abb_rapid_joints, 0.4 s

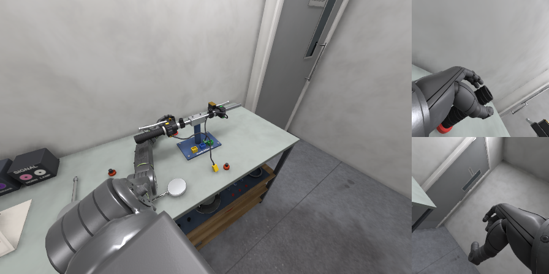R joints 19 102 -28 136 3 -25 95, 491 -290 241, 62 16 -77, 74 19 64, 31, tips 12 9 91, 13 69 91, 5 36 62, -8 34 55, -18 32 50. L joints 16 35 57 50 106 -51 -4, 476 684 107, 90 -40 17, -41 -91 0, 51, tips 12 -7 104, 20 -72 105, 5 -71 105, -8 -34 56, -18 -33 50. Torso joints 730. Base. Head 43 40. Camera 114 59 550, 56 53 -64, 69 -73 0
T_ROB_R: MoveAbsJ [18.7,101.7,-27.8,135.8,3.2,-25.5,94.9], vmax, fine, tool0;
T_ROB_R: g_MoveTo 31.5;
T_ROB_R: Set_thumb [12.4,8.8,91.3];
T_ROB_R: Set_index [12.7,69.4,91.3];
T_ROB_R: Set_middle [5.1,36.4,61.8];
T_ROB_R: Set_ring [-8.4,33.9,55.4];
T_ROB_R: Set_little [-18.1,32.4,49.9];
T_ROB_L: MoveAbsJ [16.0,34.7,56.9,50.2,106.2,-50.9,-3.6], vmax, fine, tool0;
T_ROB_L: g_MoveTo 51.5;
T_ROB_L: Set_thumb [12.4,-7.3,104.2];
T_ROB_L: Set_index [19.8,-71.5,105.4];
T_ROB_L: Set_middle [5.4,-71.2,105.3];
T_ROB_L: Set_ring [-8.0,-34.0,55.7];
T_ROB_L: Set_little [-17.8,-32.7,50.1];
Set_torso [730.3];
Set_base [0.0,0.0,0.0];
Set_head [43.4,39.8];

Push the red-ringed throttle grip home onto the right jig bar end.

T_ROB_R: g_MoveTo 31.4;
T_ROB_R: Set_thumb [12.5,8.8,91.3];
T_ROB_R: Set_index [12.7,69.6,91.4];
T_ROB_R: Set_middle [5.1,36.4,61.9];
T_ROB_R: Set_little [-17.7,32.5,49.4];
T_ROB_L: MoveAbsJ [16.0,34.7,56.9,50.3,106.1,-50.9,-3.5], vmax, fine, tool0;
T_ROB_L: g_MoveTo 36.0;
T_ROB_L: Set_thumb [12.4,-15.5,104.2];
T_ROB_L: Set_index [19.8,-63.2,105.4];
T_ROB_L: Set_middle [5.4,-62.9,105.3];
T_ROB_L: Set_ring [-8.1,-34.0,55.8];
T_ROB_L: Set_little [-17.3,-32.6,49.4];
Set_base [0.0,0.1,0.0];
